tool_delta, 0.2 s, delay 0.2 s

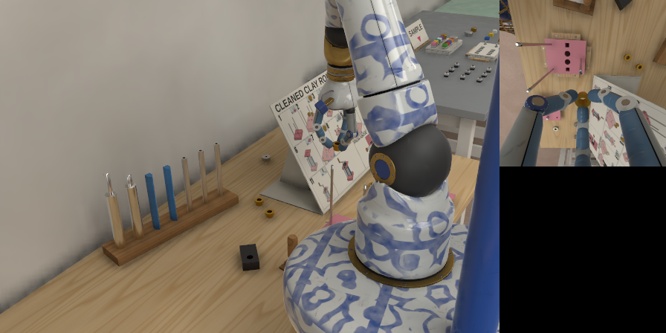R 167 553 1096, -2 100 0, -46 -1 89, 18, tips 0 -17 146, 15 9 146, -15 9 147. Base. Camera 785, -2 48 87, 100 5 0

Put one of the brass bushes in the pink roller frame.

R495462510499500469485t500508496i489494495m510493494 B500500500
